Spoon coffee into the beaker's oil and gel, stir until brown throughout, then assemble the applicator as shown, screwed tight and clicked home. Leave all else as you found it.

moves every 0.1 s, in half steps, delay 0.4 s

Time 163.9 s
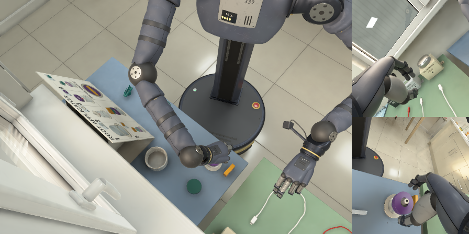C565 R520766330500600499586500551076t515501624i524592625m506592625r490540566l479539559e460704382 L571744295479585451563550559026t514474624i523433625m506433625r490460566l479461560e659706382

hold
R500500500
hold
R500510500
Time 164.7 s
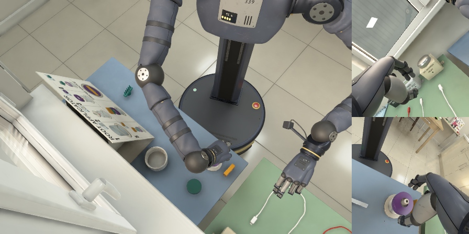C565 R520766330500600500578500563076t515501624i524592625m506592625r490540566l479539559e466702378 L570744295479585451563550559026t514474624i523433625m506433625r490460566l479461560e659705382

Ri500495500
Rt500505500i500495500m500495500
Rt500505500i500495500m500495500
Rt500505500i500495500m500495500
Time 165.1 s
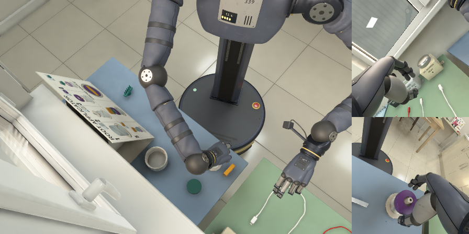C565 R521771330500600500578500563074t515502624i524591625m506591625r490540566l479539559e469704379 L571744295479585451563550559026t514474624i523433625m506433625r490460566l479461560e659705382

Rt499500500i500495500m500495500
R501500502t500499500i500495500m500495500
Ri500495500m500495500
Ri500495500m500495500
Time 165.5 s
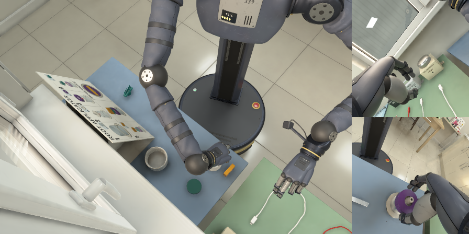C565 R521772330500600500578500563063t515507624i524585625m506586625r490540566l479539559e469704379 L570744295479585451563550559026t514474624i523433625m506433625r490460566l479461560e659705382

Ri499500500m500495500
Rt500509500i499497500m500497499
Rt501522498i499492499m500493498r500501498l500500498
Rt502532495i499486497m500488496r500500497l501500497
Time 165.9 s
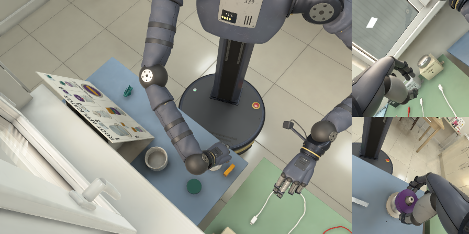C565 R521772331500600500578500563057t515507624i524579625m506579625r490540566l479539559e469704379 L570744295479585451563550559026t514474624i523433625m506433625r490460566l479461560e659705382

Rm499487496
R500502500500516500500t502531495i499484497m499484496r500500497l501501497
R502506499500538500500r500500497
R499510498500564500500l500500498e441522535
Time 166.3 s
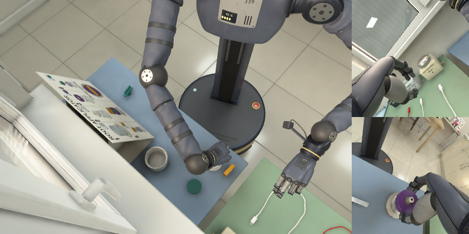C565 R521772330500600500578500563053t515510624i524577625m506578625r490540565l479539559e469704379 L570744295479585451563550559026t514474624i523433625m506433625r490460566l479461560e659705382

R499512496500584500500t503531494m500485496r500500497l500500498e426524547
R499512496500596500500
R497512497500600500500r500501497l500501498
R497512497499596498500
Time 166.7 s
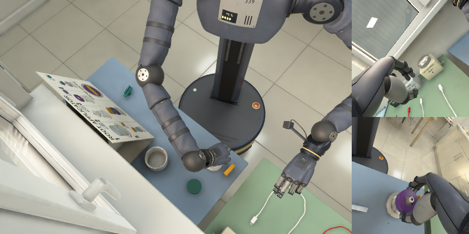C565 R521772330500600500588501547052t515510624i525576625m506577625r490540561l479540555e466706381 L571744295479584451563550559026t514474624i523433625m506433625r490460566l479461560e659705382

R497512497499590498500e466528550
R497510497500586500500r499501499l500501499e485536547
R497510497502586499500
R497512497500588500500
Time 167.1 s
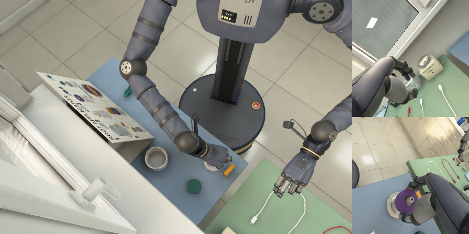C565 R521772330499600500598501480052t515510624i525576625m507577625r490541558l479540553e451710391 L570744295479584451563550559026t514474624i523433625m506433625r490460566l479461560e659705382

R495512498500592500500r500501499l500501499
R495510498500596500500
R495510498501600502500
R496512500501600502500
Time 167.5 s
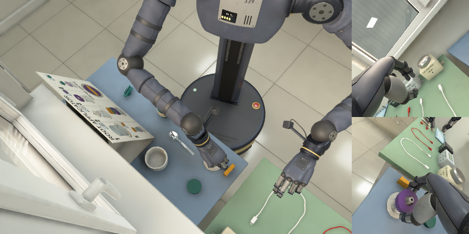C565 R521772329500600500567500425052t515510624i525576625m507577625r490542557l478541552e446716401 L570744295479584451563550559026t514474624i523433625m506433625r490460566l479461560e659706382

R496510500499600503500
R494510500501596502500e594526499
R494510502501580502500e579512492
R496508501501558502500e559504491
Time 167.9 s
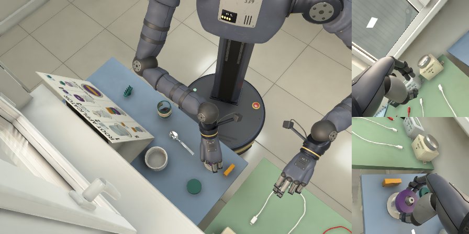C565 R520772329501600500502500400052t515510624i525576625m507577625r490542556l478542551e458729408 L570744295479584451563550559026t514474624i523433625m506433625r490460566l479461560e659706382

R496504501t504532494i497486497r500501500
R496498501501506502500t503523498i498490499m500490498
R498498501501498502500t501507500i500497500m500497500r500500499
Rt499499500i501500500m500501500r500499500
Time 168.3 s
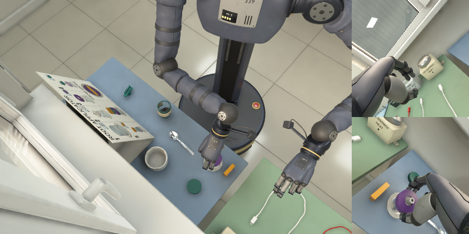C565 R520772329501600499443500418052t514509624i525576625m507577625r490542556l478542551e476734408 L571744295479584451563550559026t514474624i523433625m506433625r490460566l479461560e659705382

Rt499498500i501502500m500502500
Rt499497500i500503500m500503500
Rt499496500i500505500m500505500l500500501
Rt500490500i500514500m500513500r500500503l500499501
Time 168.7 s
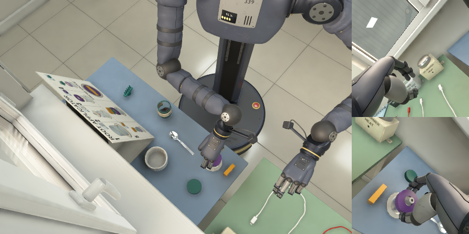C565 R519772329500600500438500421054t516509624i524577625m507577625r490543556l478542551e479735408 L570744295479585451563550559026t514474624i523433625m506433625r490460566l479461560e659705382

Rt500495500i499512500r500499504l501498505
Rr500499507l500499503
Rl501498505
Rt500501500r500499504l501499504
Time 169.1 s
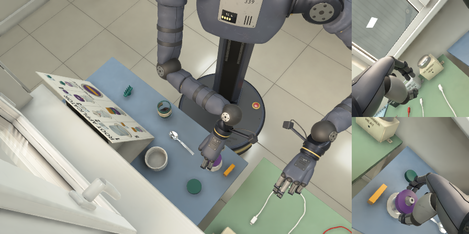C565 R519772329500600500439500421062t515505624i525581625m507582625r490542556l478542551e479734408 L570744295479585451563550559026t514474624i523433625m506433625r490460566l479461560e659705382

Rr500500502
Rr500500502l500500502
Rr500500502
Rl500500501
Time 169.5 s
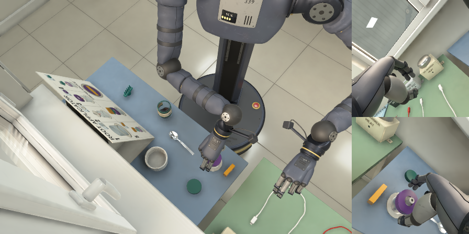C565 R519772329500600500439500421076t515500624i524592625m507592625r490541563l478540556e479734408 L570744295479585451563550559026t514474624i523433625m506433625r490460566l479461560e659705382

R498496501
R498486501
R500478500500494500500
R502474499500472500500
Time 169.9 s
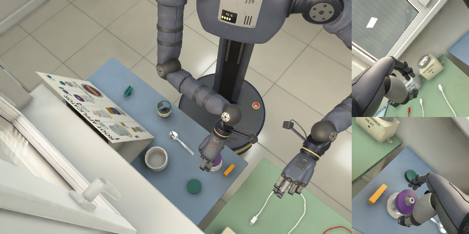C565 R519772329500600500439500421076t515501624i524592625m507592625r490540566l478539559e479734408 L570744295479585451563550559026t514474624i523433625m506433625r490460566l479461560e659705382

R502476499500446500500
R500488500500418500500e415482504
R502496499500398500500e399470500
R502500499500390500500
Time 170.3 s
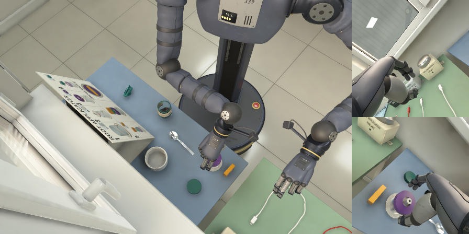C565 R519769329500600500442500419076t515501624i524592625m507592625r490540566l479539559e479734407 L571744295479585451563550559026t514474624i523433625m506433625r490460566l479461560e659705382

R503500501499390498500
R503498501501392497500
R503500501501396497500
R501500502501402497500
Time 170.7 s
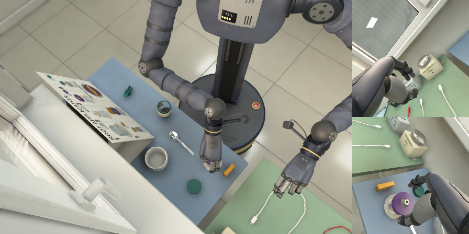C565 R520766329499600500502500400076t515501624i524592625m507592625r490540566l479539559e463730408 L570744295479584451563550559026t514474624i523433625m506433625r490460566l479461560e659705382

R501498502501406497500
R501498502501406497500e508456449
R501500502501404497500
R501500502500402500500
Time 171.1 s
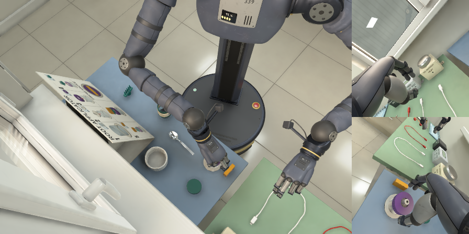C565 R521767329499600500572501431076t515501624i524592625m507592625r490540566l479539559e447719402 L570744295479584451563550559026t514474624i523433625m506433625r490460566l479461560e659705382

R501498504500396500500e567466436
R501498504502396499500
R501498502502414499500
R501500502502438499500
